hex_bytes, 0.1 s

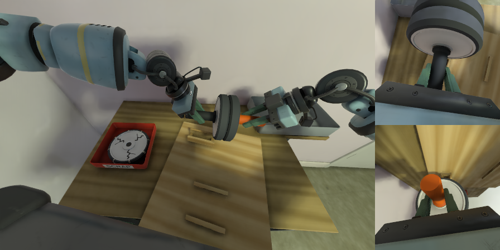R 201 308 294, -64 74 22, -14 17 -98, 31. L 48 312 315, 55 83 4, -14 14 -98, 31. Base. Head 12 49. Camera 1159, 0 75 66, 100 0 0

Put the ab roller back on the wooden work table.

800800800800800800FEF800800800800800800FF5867800800800800
